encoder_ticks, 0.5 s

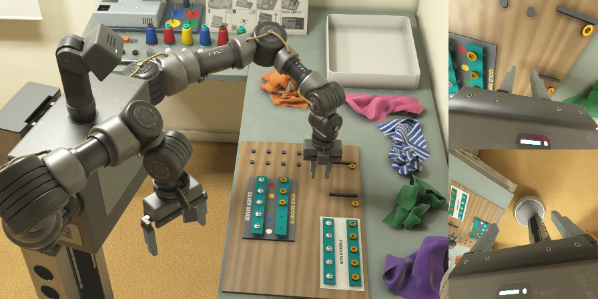R joints 153 31 -111 122 -72 52 -151, 372 -212 456, 0 0 -100, -50 -86 0, 110. L joints 93 52 -114 86 -69 4 51, 526 450 70, 0 -1 -100, 96 28 0, 31. Torso joints 749. Base. Camera 790 -994 1452, -28 70 -66, 94 35 -3
3791,2402,781,3441,1223,2636,335,110,3109,2642,756,3032,1262,2091,2623,31,749,0,0,2048

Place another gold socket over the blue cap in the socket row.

3790,2402,780,3441,1223,2636,334,110,3075,2535,690,2589,1276,2270,2349,31,749,0,0,2048
